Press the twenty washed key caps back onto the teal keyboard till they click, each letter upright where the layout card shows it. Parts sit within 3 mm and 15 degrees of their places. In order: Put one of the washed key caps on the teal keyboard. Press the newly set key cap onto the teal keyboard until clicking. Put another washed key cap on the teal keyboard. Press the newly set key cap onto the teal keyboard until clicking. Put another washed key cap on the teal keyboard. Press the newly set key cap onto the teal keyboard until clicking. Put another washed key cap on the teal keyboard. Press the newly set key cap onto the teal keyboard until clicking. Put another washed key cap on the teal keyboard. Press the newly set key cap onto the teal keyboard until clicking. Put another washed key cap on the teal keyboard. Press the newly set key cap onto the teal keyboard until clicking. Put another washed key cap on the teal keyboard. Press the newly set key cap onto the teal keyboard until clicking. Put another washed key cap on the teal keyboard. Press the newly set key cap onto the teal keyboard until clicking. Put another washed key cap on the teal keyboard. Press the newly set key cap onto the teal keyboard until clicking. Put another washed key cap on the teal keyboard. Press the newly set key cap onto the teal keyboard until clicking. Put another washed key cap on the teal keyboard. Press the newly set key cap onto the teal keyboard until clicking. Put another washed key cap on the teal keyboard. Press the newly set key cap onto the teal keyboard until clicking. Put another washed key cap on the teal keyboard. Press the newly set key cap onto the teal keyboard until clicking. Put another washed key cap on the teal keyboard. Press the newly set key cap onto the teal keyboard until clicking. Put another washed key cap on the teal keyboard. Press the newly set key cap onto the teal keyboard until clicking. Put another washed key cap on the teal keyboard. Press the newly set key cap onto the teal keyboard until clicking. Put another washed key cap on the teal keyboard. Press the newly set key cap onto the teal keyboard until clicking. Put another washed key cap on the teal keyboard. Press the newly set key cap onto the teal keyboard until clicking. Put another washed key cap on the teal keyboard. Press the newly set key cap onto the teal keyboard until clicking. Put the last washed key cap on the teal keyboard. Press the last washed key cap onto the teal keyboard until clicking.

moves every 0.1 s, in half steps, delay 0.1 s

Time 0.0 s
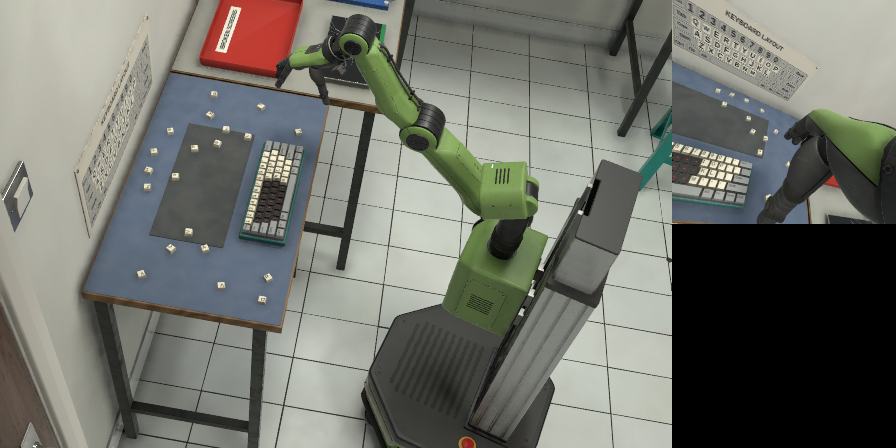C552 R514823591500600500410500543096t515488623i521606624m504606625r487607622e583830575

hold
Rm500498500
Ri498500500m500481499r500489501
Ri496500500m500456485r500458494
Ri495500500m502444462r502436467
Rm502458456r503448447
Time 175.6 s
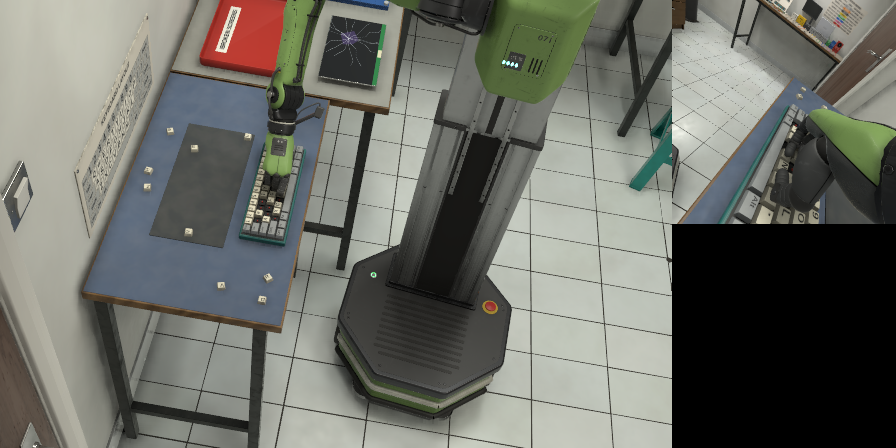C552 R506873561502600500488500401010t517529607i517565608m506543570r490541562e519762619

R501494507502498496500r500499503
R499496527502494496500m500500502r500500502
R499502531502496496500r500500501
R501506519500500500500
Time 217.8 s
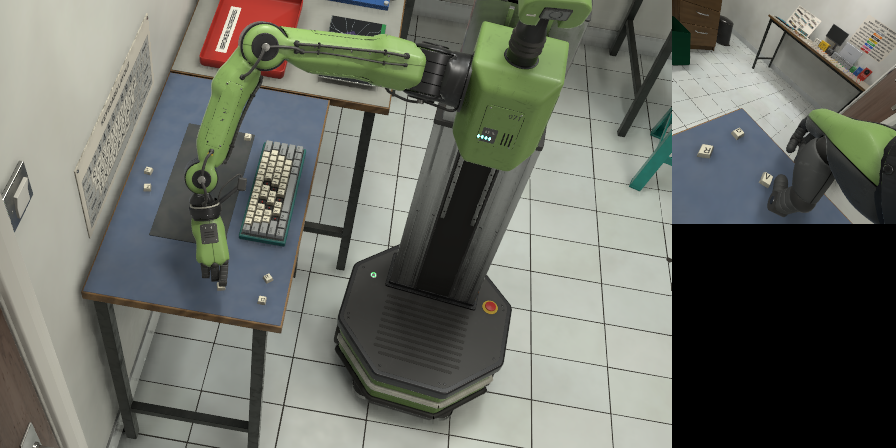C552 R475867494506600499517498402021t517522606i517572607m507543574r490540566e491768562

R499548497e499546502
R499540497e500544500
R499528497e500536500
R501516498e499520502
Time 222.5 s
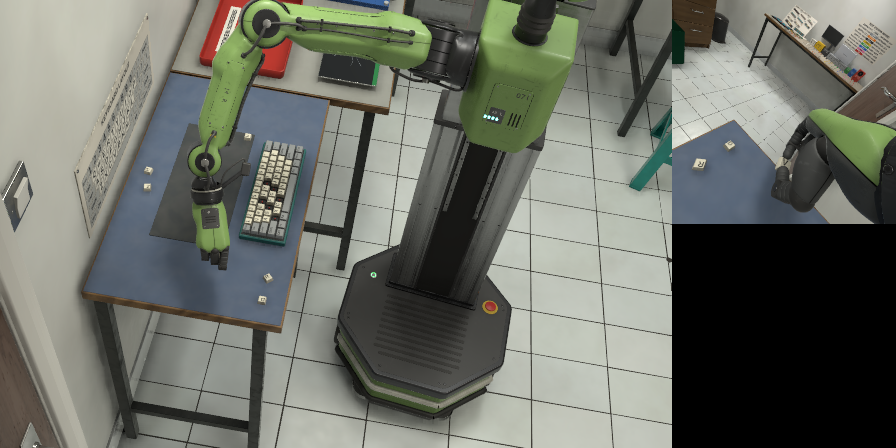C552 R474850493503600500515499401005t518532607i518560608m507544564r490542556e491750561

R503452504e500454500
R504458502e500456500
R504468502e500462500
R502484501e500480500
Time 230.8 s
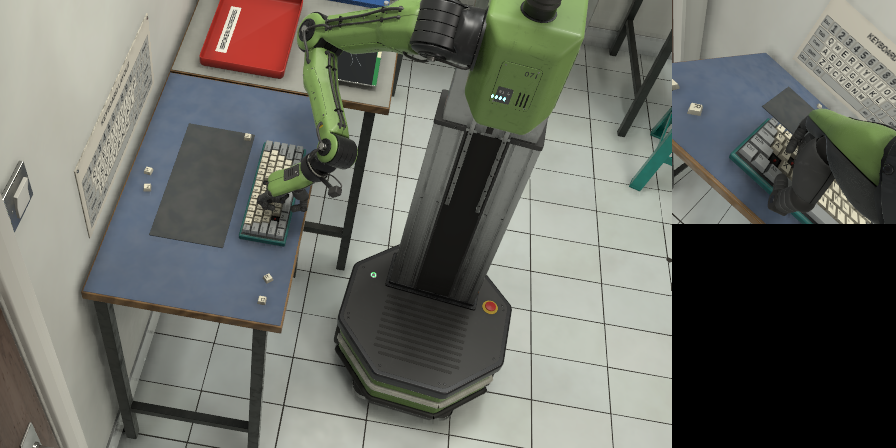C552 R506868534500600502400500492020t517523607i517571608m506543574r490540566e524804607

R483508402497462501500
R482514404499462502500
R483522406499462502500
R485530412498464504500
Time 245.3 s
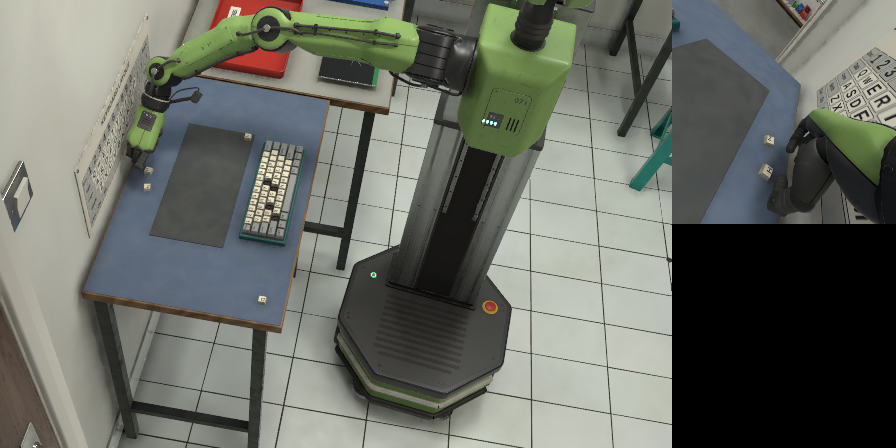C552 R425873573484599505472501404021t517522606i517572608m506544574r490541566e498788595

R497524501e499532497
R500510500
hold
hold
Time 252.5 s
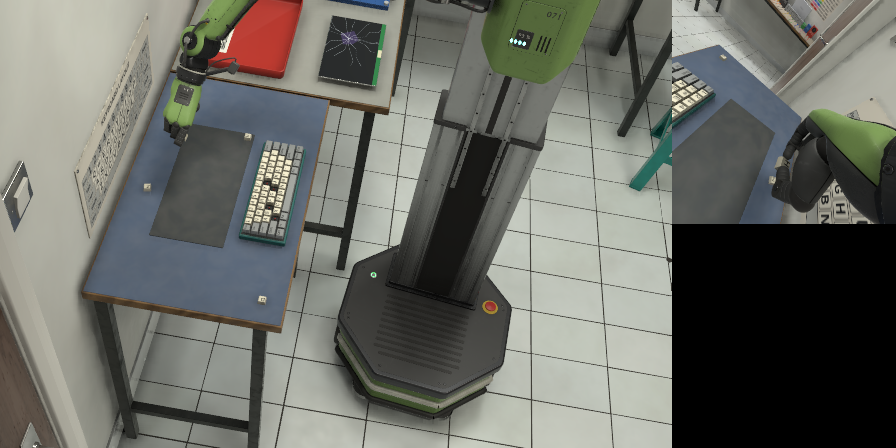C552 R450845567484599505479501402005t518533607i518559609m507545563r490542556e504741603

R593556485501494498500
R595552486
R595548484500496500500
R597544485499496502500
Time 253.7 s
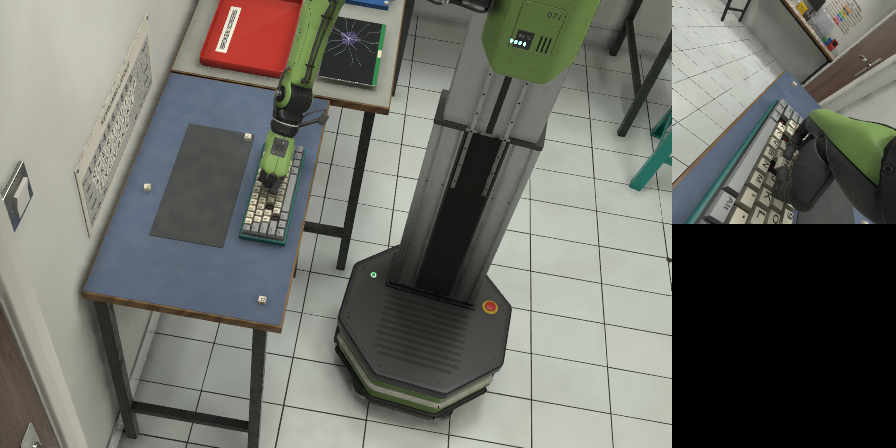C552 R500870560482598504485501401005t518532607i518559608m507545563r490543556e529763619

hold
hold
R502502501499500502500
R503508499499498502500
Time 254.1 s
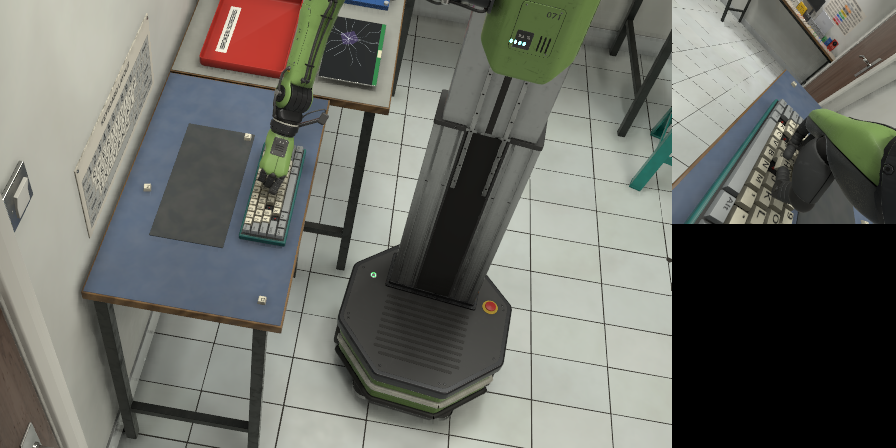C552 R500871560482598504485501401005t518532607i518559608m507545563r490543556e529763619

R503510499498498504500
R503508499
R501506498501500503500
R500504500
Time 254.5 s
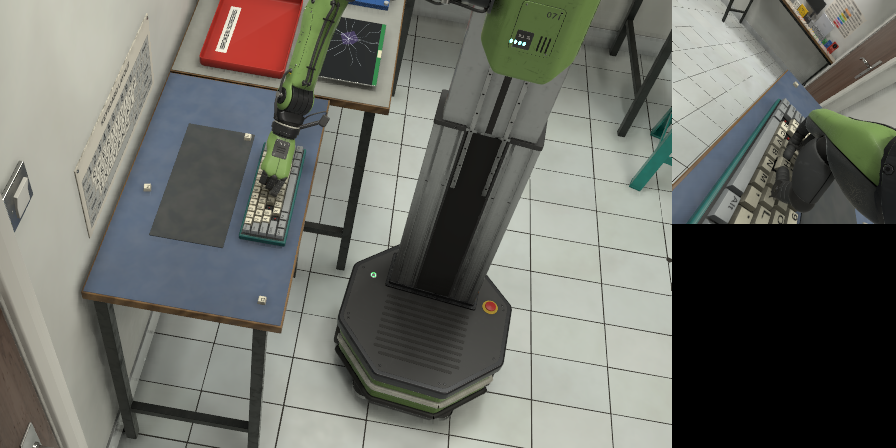C552 R500872560480598503486500401005t518532607i518559608m507545563r490543556e531765619

hold
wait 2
Rt500502499i501497499
R500500500t500500499i500499500
Rt500498500i500502500
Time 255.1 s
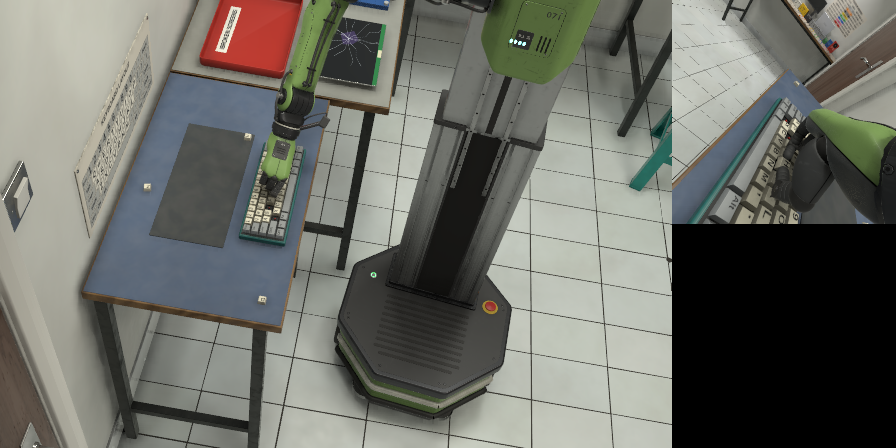C552 R500873560480598503486500401005t518532607i518559608m507545563r490543556e532765619

Rt500497500i499503500
Rt500496501i499504500
Rt500498500i499504500m500499504r500499503
Rm500499506r500498506
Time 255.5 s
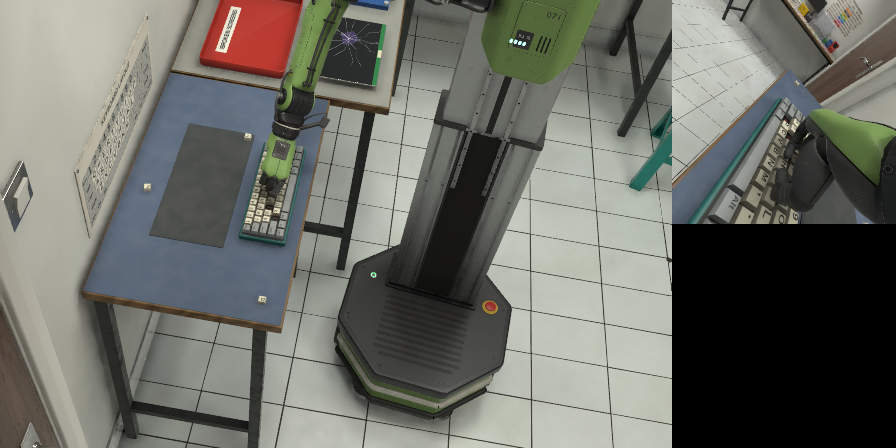C552 R500873560480598503486500401010t517529607i518563608m507545563r490543556e532765618

Rt500501499m500500507r500497507
R500498500500498500500m500500506r500498506
R500494500m500500505r500499504
R501492510501498498500
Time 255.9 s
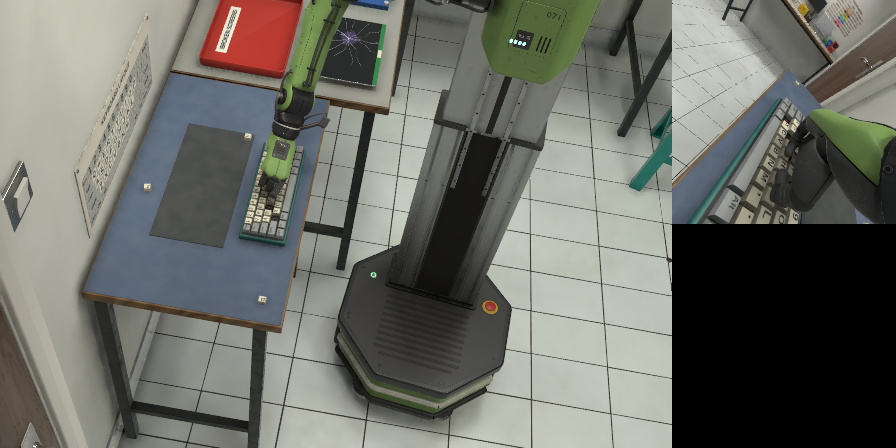C552 R500873560479598503487500401010t518529606i517565608m507544571r490540564e531765619

R501496528502498496500m500500502
R499500531r500500501
R499504518
R502508505500502500500
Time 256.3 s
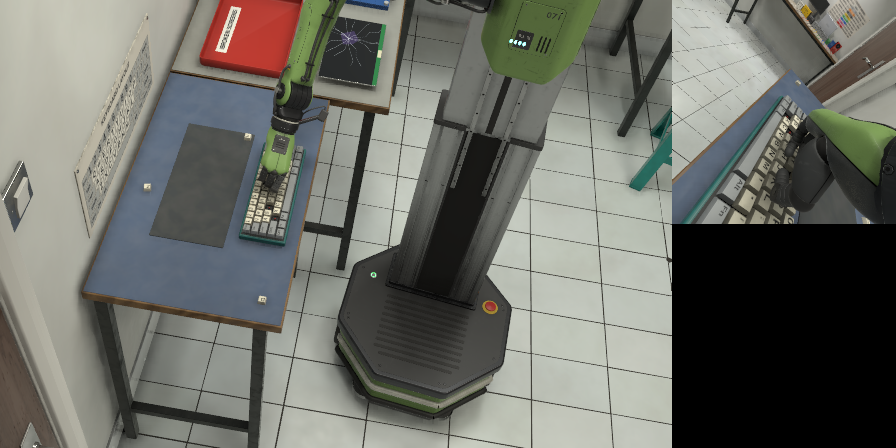C552 R500872564481598504488502401010t518529606i517565608m507544574r490540566e530763620

R503510499499502502500
R501510498499502502500
R502510501
R501510503501502503500
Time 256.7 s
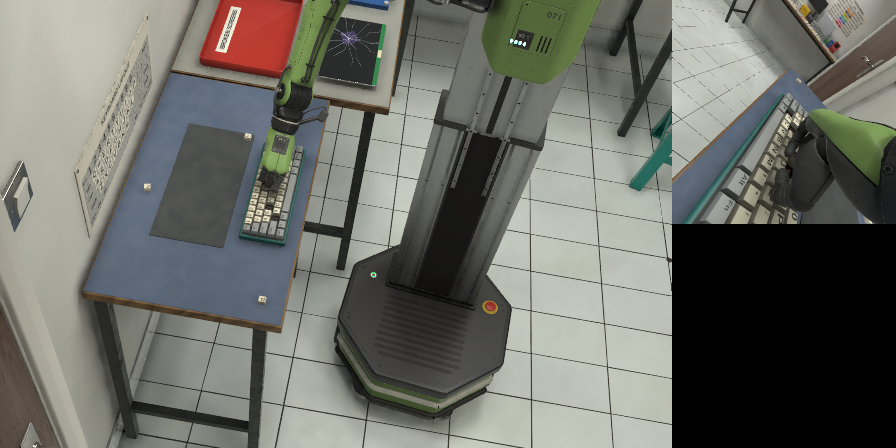C552 R500873564481598503487500401009t517530606i518563606m507544574r490540566e532765619

hold
Ri499502503
Rt500499502
Ri499503504
R503498504503500499500
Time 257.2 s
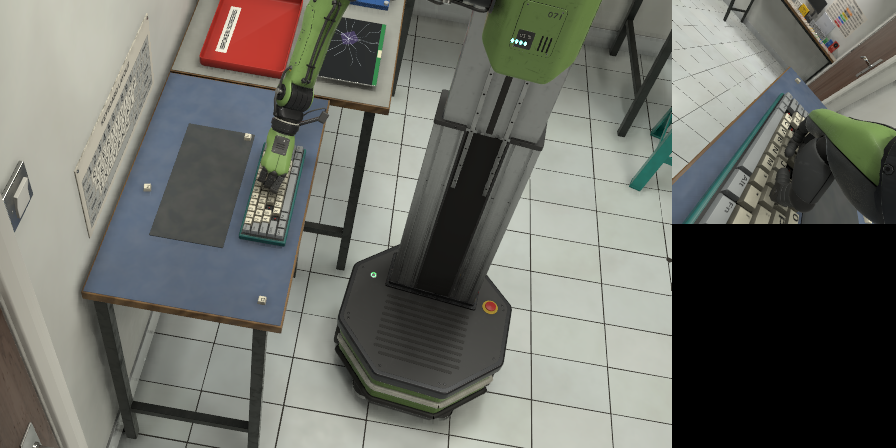C552 R500874564480598503486500401008t517530605i518563606m507544574r490540566e532765619

R501480503503498495500i499504504
R492468514502496492500t500492501i498512503
R480468537501496489500t499493500i499508500
R469474565499496486500i500504498
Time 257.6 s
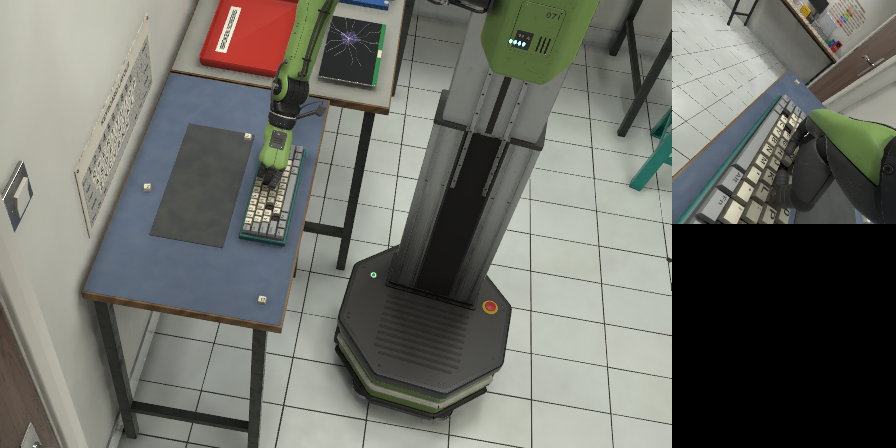C552 R498869567486599504489503401019t517524607i516573610m507544574r490540566e526758620

R459476587497498485500t500498499
R454476596497498485500
R455472594496500486500
R460466594498500487500
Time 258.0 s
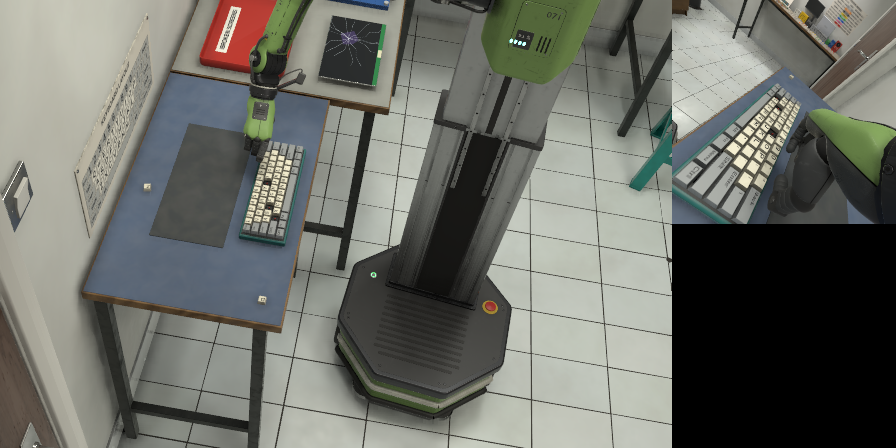C552 R490864586497600501490501400021t517522606i517572608m507544574r490540566e521751620

R464458594497500489500
R471460582498500492500
R481468560498502495500
R490480535499502497500
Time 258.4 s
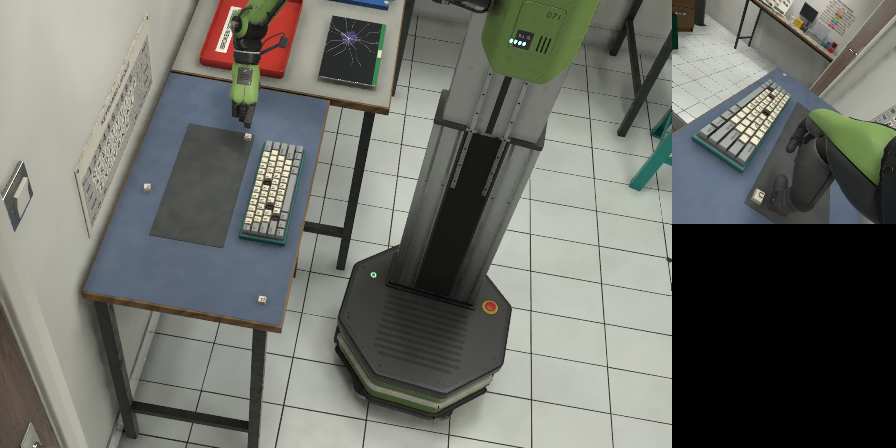C552 R484856602504600500490500400021t517522606i517572608m507544574r490540566e520749620

R495490513
hold
R501500498500500500500
hold
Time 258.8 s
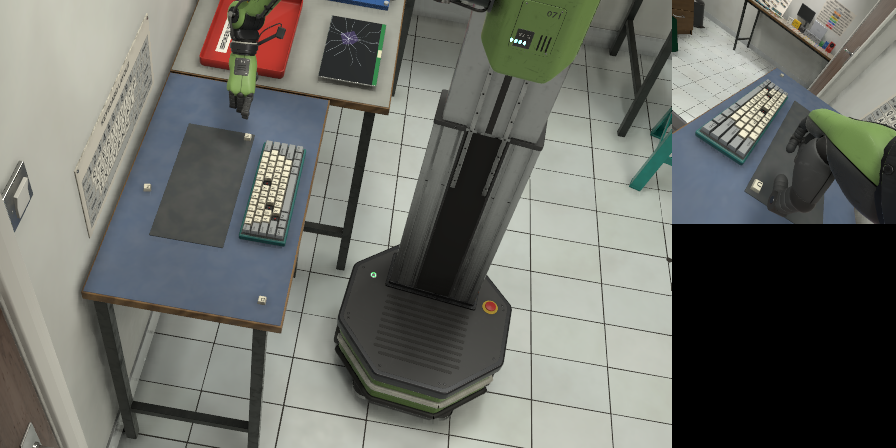C552 R483854605504600499490500401021t517522606i517572608m507544574r490540566e520748620

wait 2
R502508501e500510500
R502524501e500524500
R500540500e500540500
R498552499e502550501
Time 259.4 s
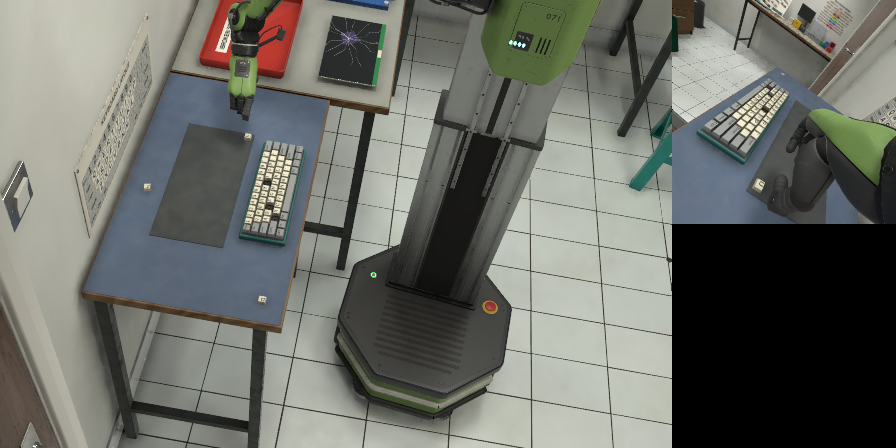C552 R483858605504600499490500401021t517522606i517572608m507544574r490540566e520753620

R498558499e504552500
R499556502e504550500
R499550502e502548501
R498548499e500546500
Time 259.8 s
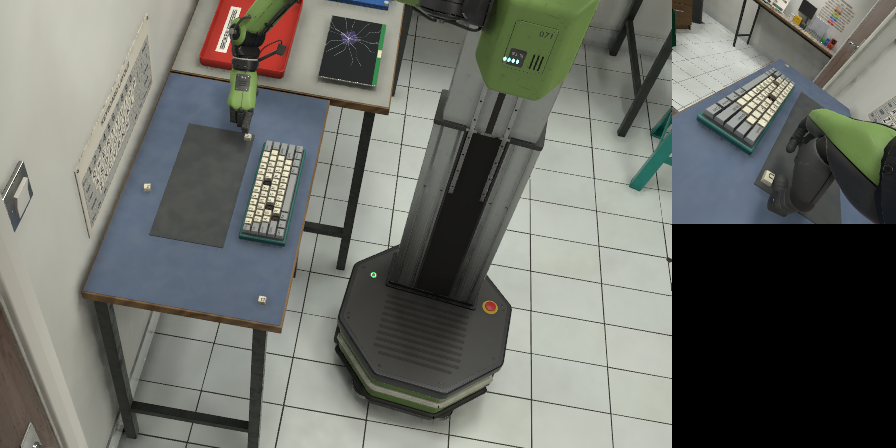C552 R483869605503600499489500401021t517522606i517572608m507544574r490540566e520764620

R498544499e498542499
R497530501e494534499
R499514502
R500502500
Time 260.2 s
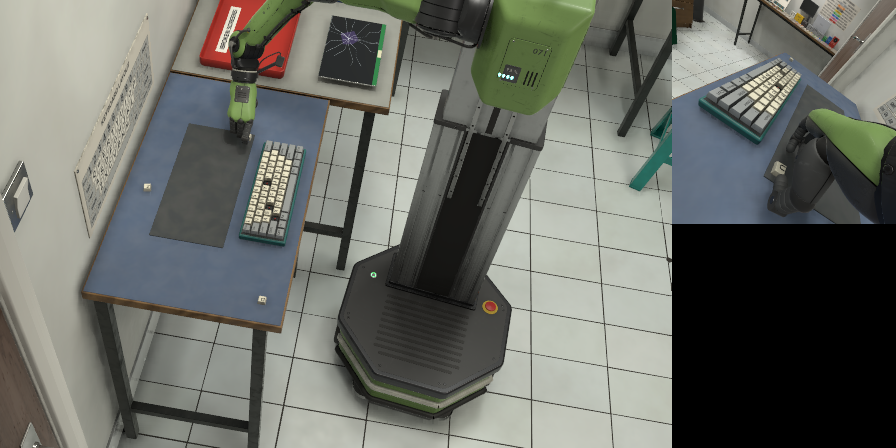C552 R483876605504600499490500401021t517522606i517572608m507544574r490540566e520770620

R503498499
hold
hold
R500506500501500503500t500505500i500495500
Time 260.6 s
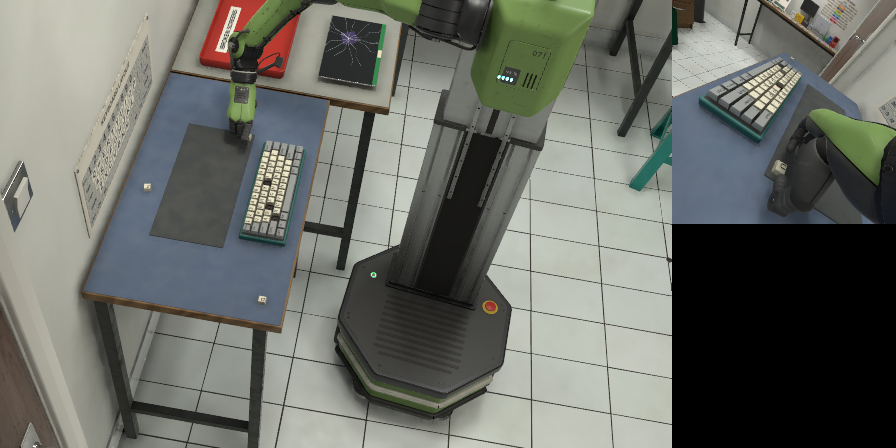C552 R483877605504600499490500401021t517522606i517572608m507544574r490540566e520770620

R502510501501502503500
R503512499500502504500i500495500
R501512498500502504500i500497500
R501510498t500501500
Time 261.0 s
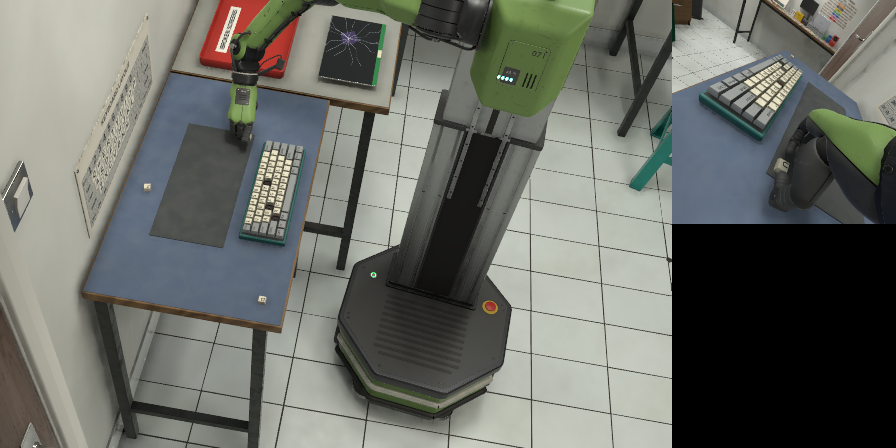C552 R483878605502600499489500401014t517526606i517567608m507544574r490540566e521772620

R500506500501502503500t500502500i500499500
R500504500t500500499i500497499r500500499
Rt500501500i500499500r500501500
Rr500500501
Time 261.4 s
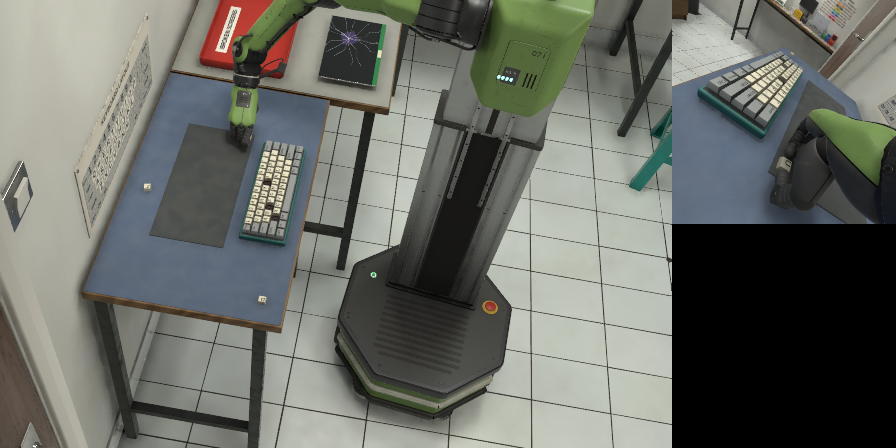C552 R483880605500600500488500401011t517528606i518565608m507544574r490540566e522773621

Rt501503500i501496500r500500501
Rt501504500i501495500
Rt501504500i501495500
Rt500503500i500495500
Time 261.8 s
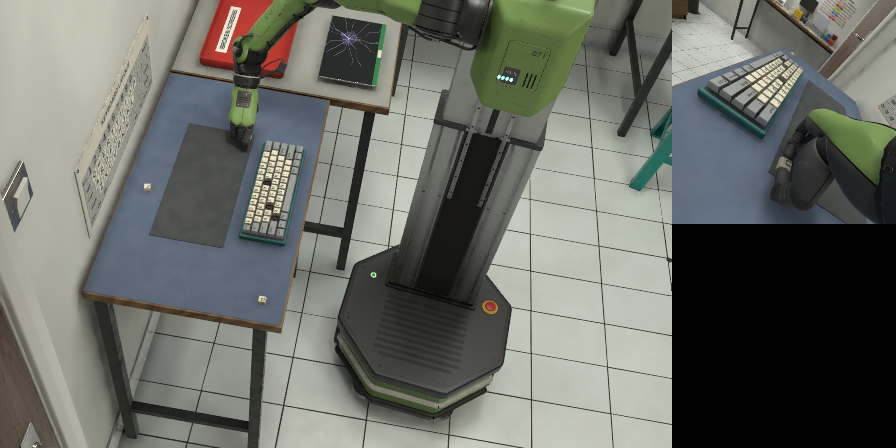C552 R483880605500600500488500401005t518532606i518560608m507544574r490540566e522773621

Rt500503500i500495500
Rt500500499i500498499r500500499
Rt500502498i501496497m500500497r500500497
Rt500503498
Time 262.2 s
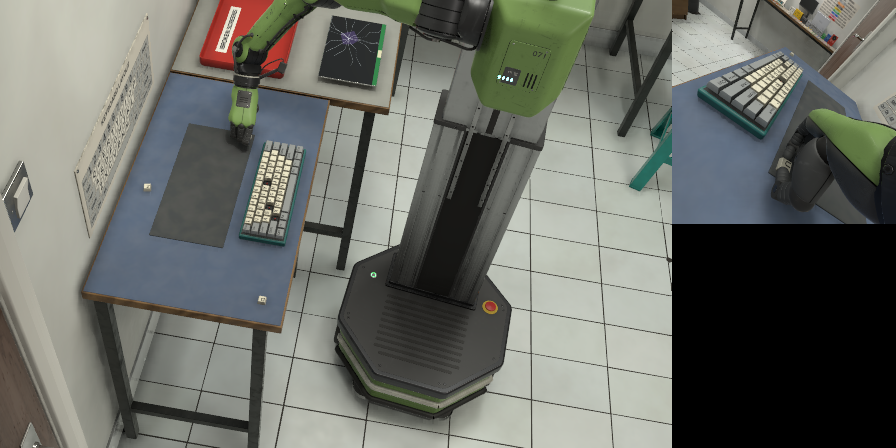C552 R483880605500600500488500401005t518531606i518559608m507544573r490540565e522773621

Rt500505498i501494498m500500497r500500497
Ri501494497m500500497r500500497
Rm500500497r500500497
Rm500500497r500500497
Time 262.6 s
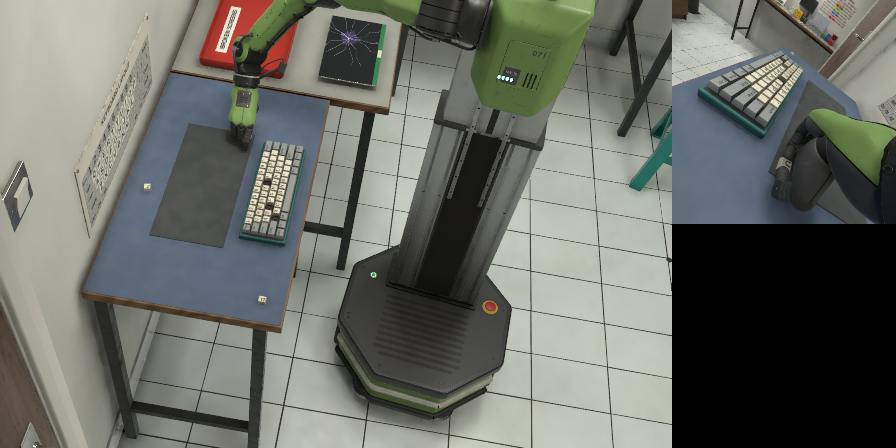C552 R483880605500600500488500401005t518532607i518560608m507544569r490540561e522773621

hold
Rm500500497r500501497
R500490500e500488500
R500474500e500472500
R502458501m500501498r500501498e500458500
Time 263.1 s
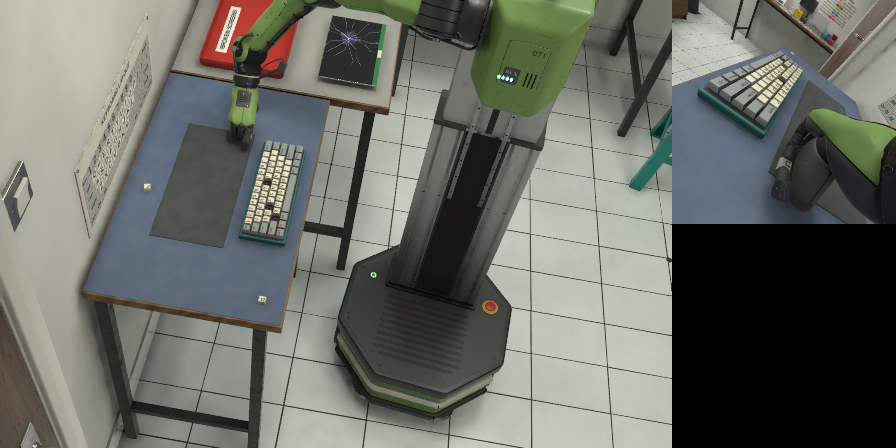C552 R483879605500600500488500401005t518532607i518560608m507544566r490541558e522772621

R503454499e500454500
R503462499e500462500
R503480499
hold
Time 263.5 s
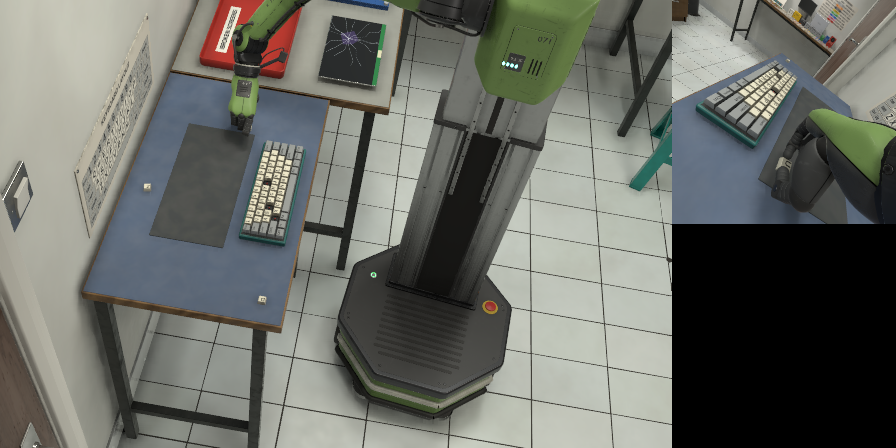C552 R483870605500600500488500401005t518532607i518560608m507545564r490542556e522763621

hold
hold
R500498500
hold
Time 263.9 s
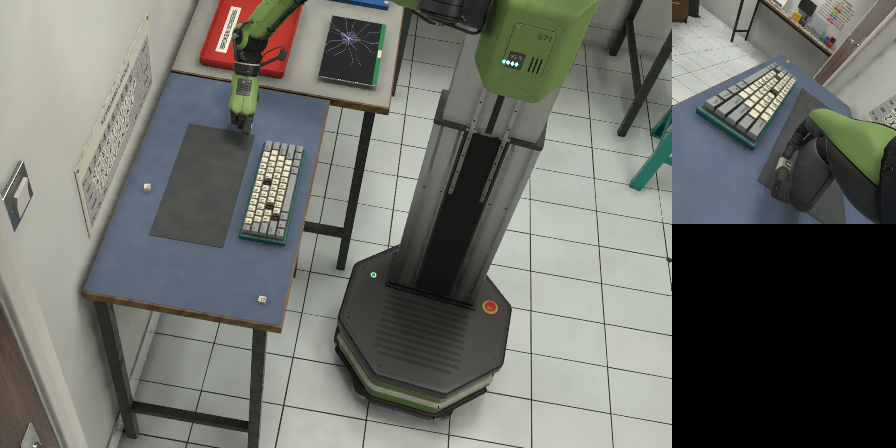C552 R483870605501600500488500401005t518532607i518560608m507545564r490542556e522763621

R502498483501500498500
R505498462502498496500
R508498431501498494500
R512494406502498492500
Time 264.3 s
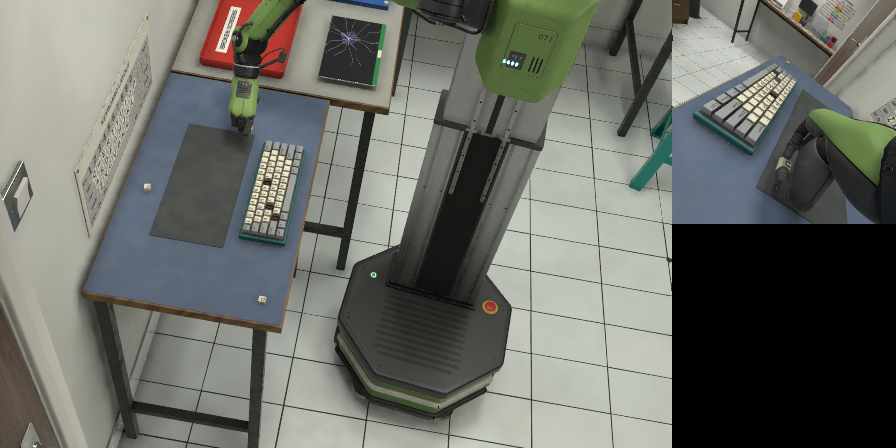C552 R484870602502600500488501401005t518532607i518560608m507545564r490542556e520762620

R517490393504498493500
R523488392503498495500
R530490396502500496500
R540496401500502500500
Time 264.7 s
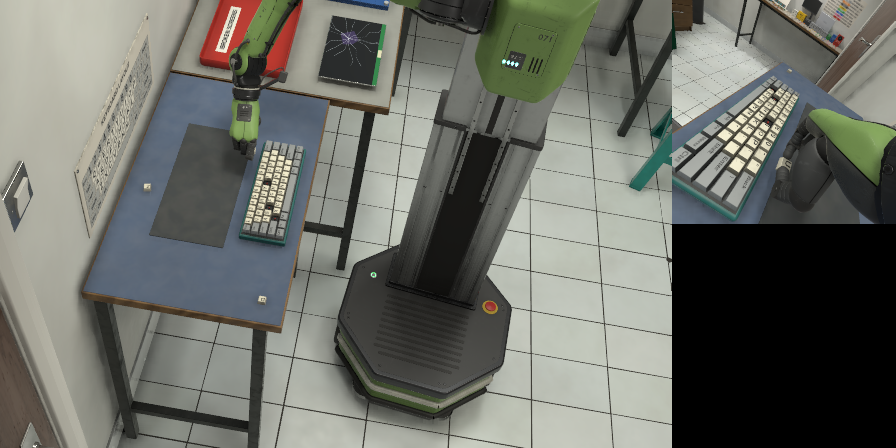C552 R488868578508600503490504401005t518532607i518560608m507545564r490542556e512755615

R543506426499506506500
R539518453497508510500
R525516479498506508500
R511508492
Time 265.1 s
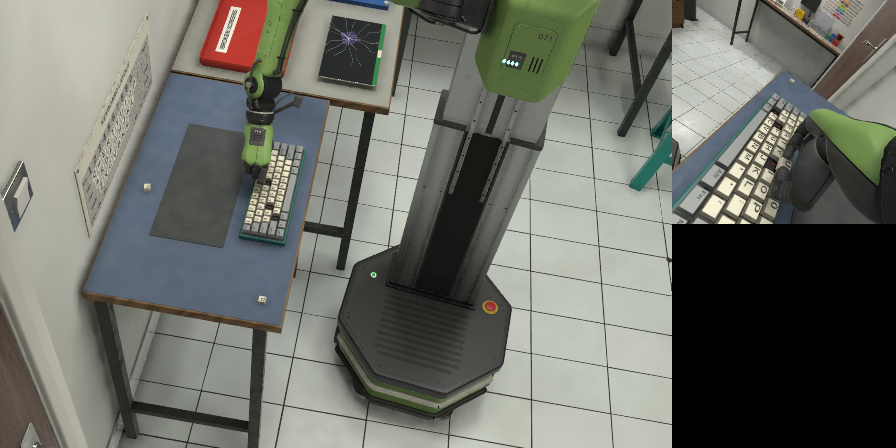C552 R495870565504600502486503401005t518532607i518560608m507545564r490542556e514757615

hold
R498502499
hold
R502502501499500502500
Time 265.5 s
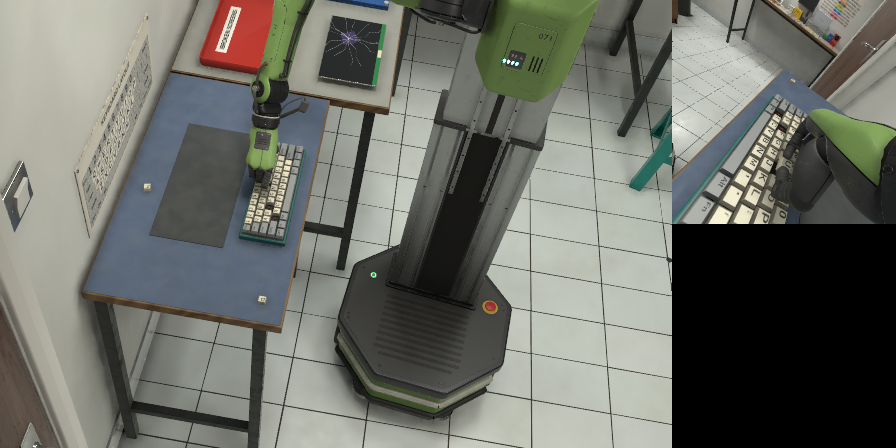C552 R496871564502600502485502401005t518532607i518560608m507545564r490542556e515759616

R503506499
R503508499498500504500
R501508498498500504500
R500506500498502504500
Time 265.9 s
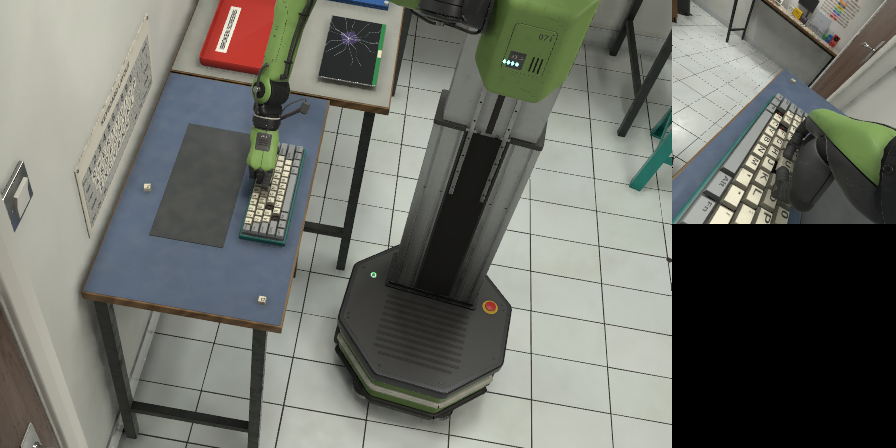C552 R497872564501600501485501401005t518532607i518560608m507545564r490542556e517761617

R500506500
R502504501499500502500
hold
hold
